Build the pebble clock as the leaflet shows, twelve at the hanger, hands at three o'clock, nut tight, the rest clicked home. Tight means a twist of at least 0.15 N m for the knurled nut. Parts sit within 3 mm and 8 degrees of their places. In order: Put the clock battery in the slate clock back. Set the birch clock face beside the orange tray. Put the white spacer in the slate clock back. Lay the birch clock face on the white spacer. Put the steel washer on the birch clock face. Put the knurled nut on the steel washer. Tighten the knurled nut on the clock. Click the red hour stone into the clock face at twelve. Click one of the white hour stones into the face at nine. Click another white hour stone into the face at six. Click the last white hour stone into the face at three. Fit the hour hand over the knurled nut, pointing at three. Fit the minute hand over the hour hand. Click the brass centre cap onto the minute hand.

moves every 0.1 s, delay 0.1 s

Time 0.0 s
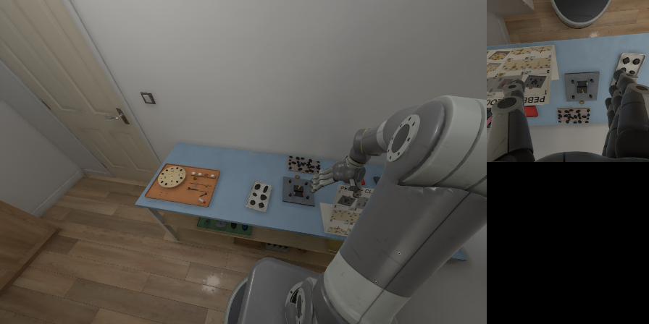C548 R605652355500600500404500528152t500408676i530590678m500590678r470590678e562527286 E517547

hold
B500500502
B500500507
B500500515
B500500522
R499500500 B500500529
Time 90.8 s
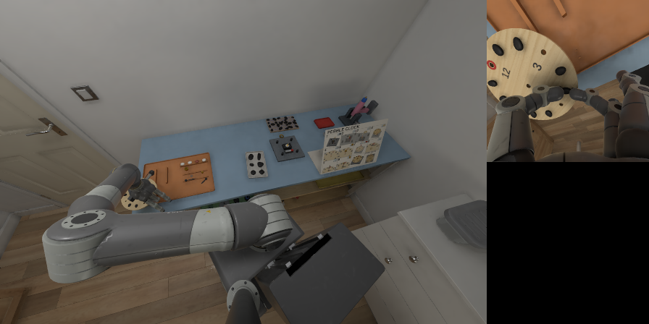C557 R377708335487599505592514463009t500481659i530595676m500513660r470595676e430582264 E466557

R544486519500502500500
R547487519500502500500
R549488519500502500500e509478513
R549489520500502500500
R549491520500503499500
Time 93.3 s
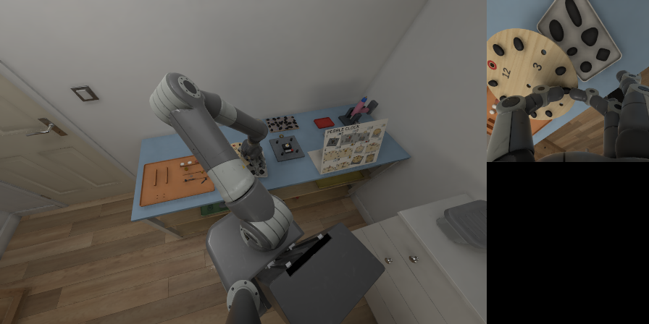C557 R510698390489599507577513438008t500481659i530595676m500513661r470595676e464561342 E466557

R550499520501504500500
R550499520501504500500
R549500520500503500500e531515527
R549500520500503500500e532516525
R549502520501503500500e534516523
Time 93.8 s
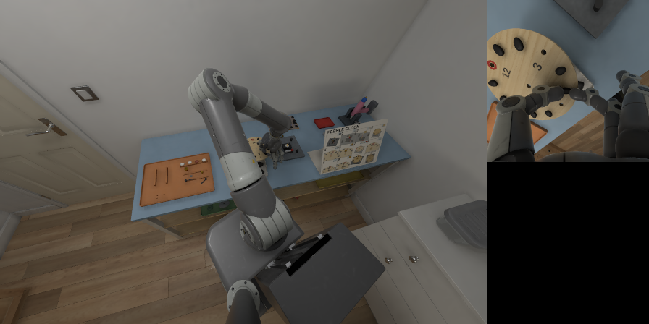C557 R540698402489599507572513432008t500481659i530595676m500513661r470595676e481567359 E466557

R550503519501503500500
R549504519501503500500
R549506520501503500500
R549507520
R546508519501502500500
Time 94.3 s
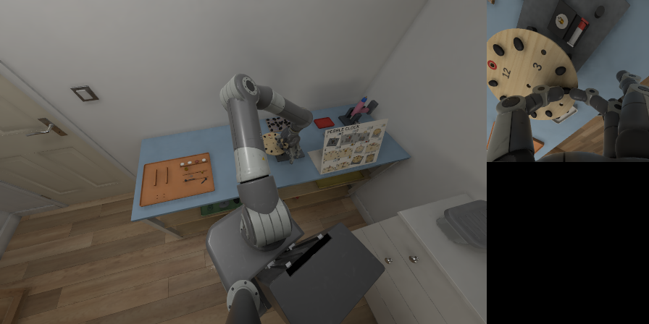C557 R568700414489599508568513428008t500481659i530595676m500513661r470595676e502578371 E466557

R542508517501502500500
R536508515501502499500
R530508512
R521508508t500518487m500477486
R513508505
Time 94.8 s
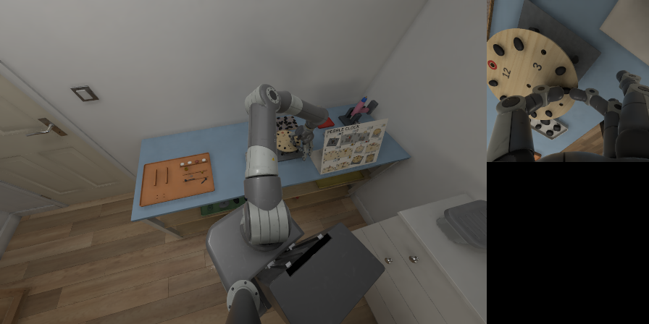C557 R590705423490599508566513426008t500481659i530595676m500513661r470595676e521589377 E466557

R505505503
R501501501
hold
hold
R499500499501501501500
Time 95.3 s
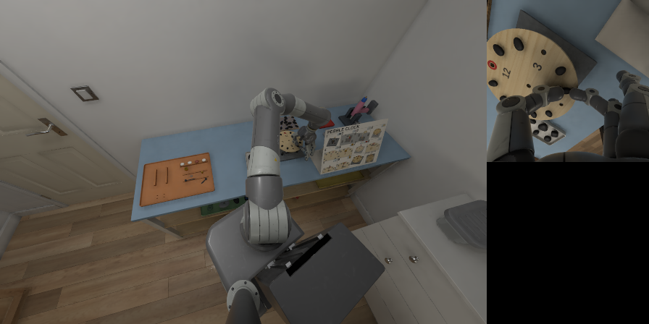C557 R594708424490599508566513426008t500481659i530595676m500513661r470595676e524592377 E466557

R499501498502501501500e498502501
R499501499e498502501
R499501500
R500502500
R500504499
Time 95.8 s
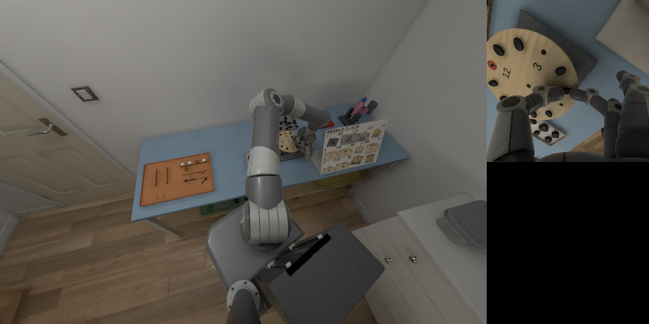C557 R594709424489599510566514426008t500481659i530595676m500513661r470595676e524593377 E466557

R500506500
R500508500
R500509500
R500510500
R500510500
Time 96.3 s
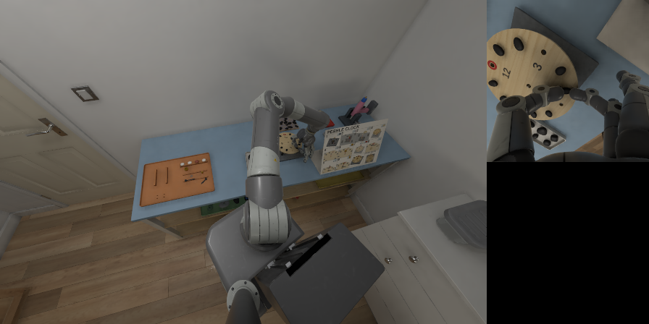C557 R594713424489599510566514426008t500481659i530595676m500513661r470595676e524595378 E466557

R500509500
R500508500
R499507499
R499506499
R500504500
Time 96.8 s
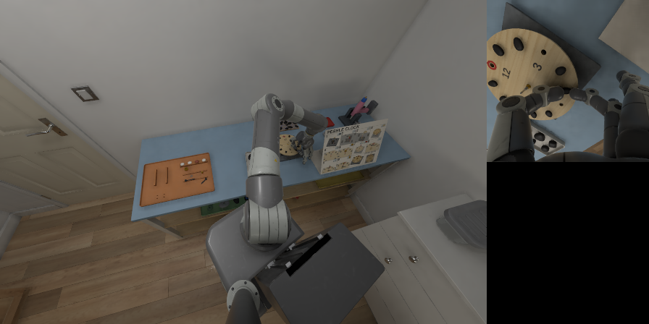C557 R594718424489599510566514426008t500481659i530595676m500513661r470595676e525599378 E466557

hold
R500500500
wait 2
R500500500500500500500t500510493m500488494
Rt500500501m500499500
Rt500498500m500501500
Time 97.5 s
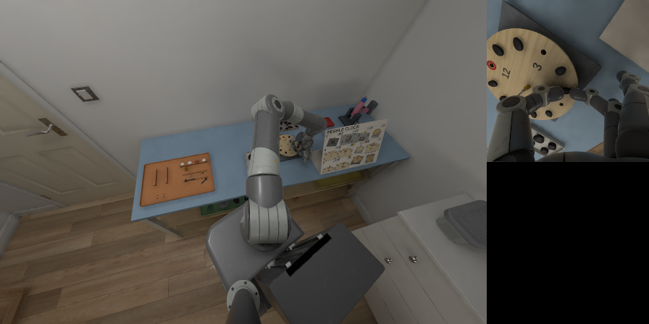C557 R594719424490599510565514426008t500481659i530595676m500513661r470595676e526600379 E466557

Rt500497500m500503500
Rt500496499m500505500
Rt500493499i500509496m500510500r500509496
Ri500519490m500512500r500519490
Rt500497499i500522486m500512500r500519489
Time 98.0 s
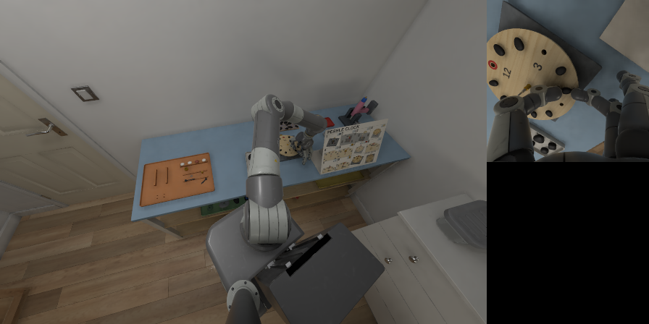C557 R594719424490599510566514426014t500478659i530595676m500515660r470595676e526600379 E466557

Ri500518487r500514490
Ri500511491m500504500r500510492
Ri500507494m500498501r500510492
Ri500504496m500496500
R498494499i500503498
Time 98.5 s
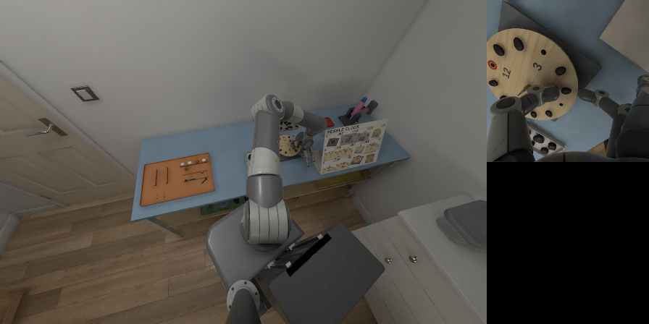C557 R594719424489599510566514426030t500474658i530622659m500527660r470621661e526600379 E466557

R494484499r500501499
R484479496500496500500m500499500
R469481492499488500500
R457485490499481499500r500502498
R451489489499476499500
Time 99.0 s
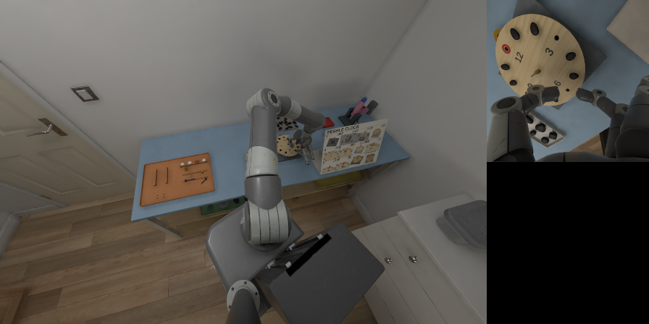C557 R586712422489599509572514432027t500474658i530624657m500524660r470623659e519591377 E466557

R448492488499472500500e468477490
R448493488499469500500
R447495488499467499500
R447496488499465499500
R448497487499463499500
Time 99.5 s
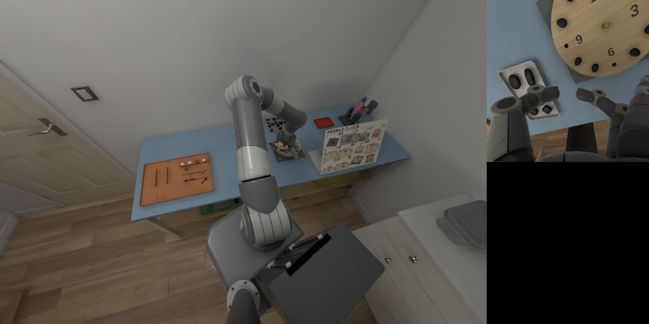C557 R558707415488599503597512480027t500474658i530624658m500524660r470623659e502577371 E466557

R448498487500462499500
R448499488500461499500
R450499488500461499500
R451500488500461499500e478487483
R452500489500460499500e478489483
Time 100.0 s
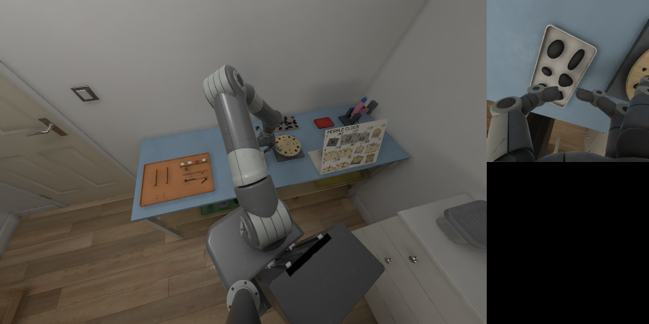C557 R529706408492600496585509552027t500474658i530624658m500524660r470623659e489565361 E466557

R452499489500460499500
R453499489501461500500
R454500488501462500500
R454500488501462500500
R453500488501461500500
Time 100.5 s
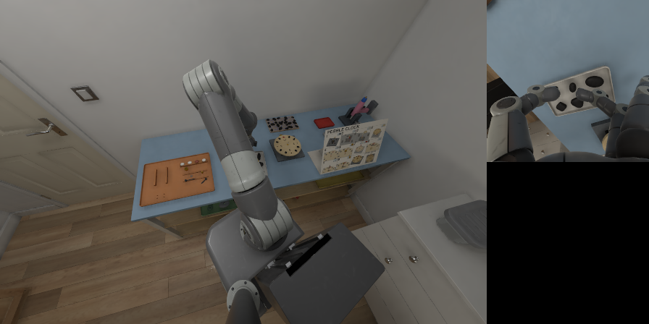C557 R502706401498600494524506597027t500474658i530624658m500524660r470623659e479558351 E466557

R453499489501461500500
R452499488501461500500
R451500488501461501500e486495485
R450501488502461501500
R449502487501462501500
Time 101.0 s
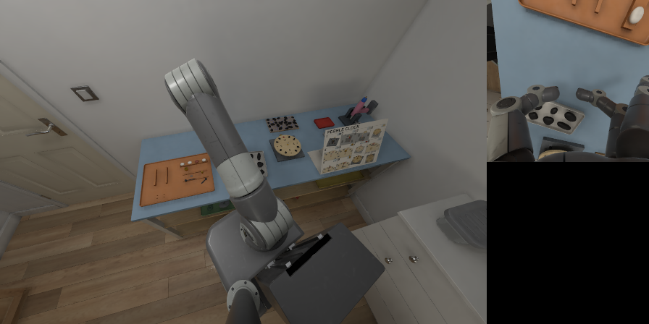C557 R476706395502600496449504586027t500474658i530624658m500524660r470623659e472554343 E466557

R449504487501463501500
R449507487501464501500
R449510488500466501500
R449512488500468502500
R451513488500471502500
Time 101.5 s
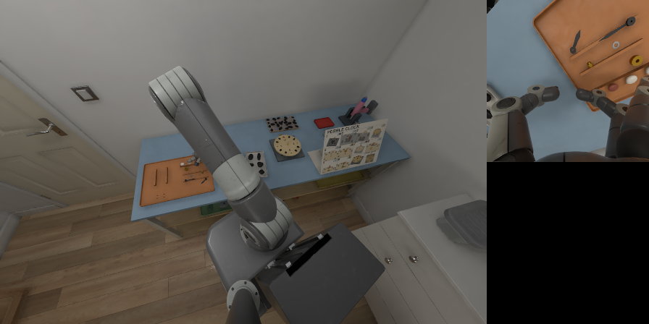C557 R450708388502600500407502537027t500474658i530624658m500524660r470623659e464556338 E466557

R455513488501475501500
R459512490501480501500e482516496
R465512492500484502500e485515497
R475512494500489501500e489514500
R484512496500495501500e492512501
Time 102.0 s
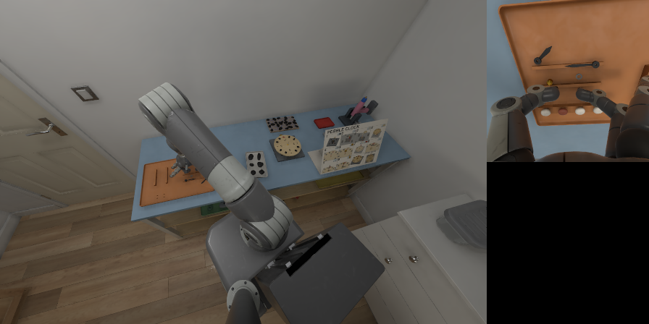C557 R423716381500600500401500485027t500474658i530624658m500524660r470623659e455565337 E466557

R491509498500498501500e495508501
R497504499e499503501
hold
hold
hold
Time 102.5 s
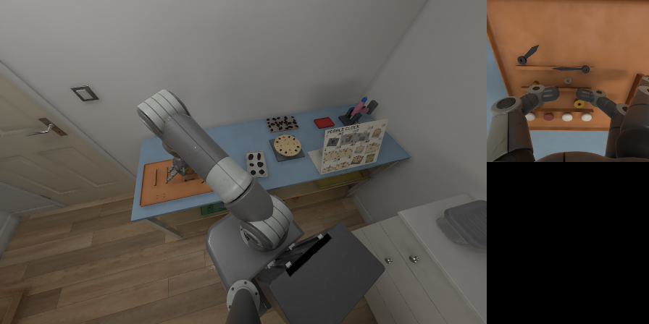C557 R418720380500600500402500480027t500474658i530624658m500524660r470623659e452569337 E466557

R500506500t500501499m500498499r500502498
R500511499t500506497i500498502m500490496r500499501
R500514499t500502499i500500499m500498499r500502498
R500515499t500507497i500498501m500490496r500499500
R500514500t500500501i500502498m500502502r500503497
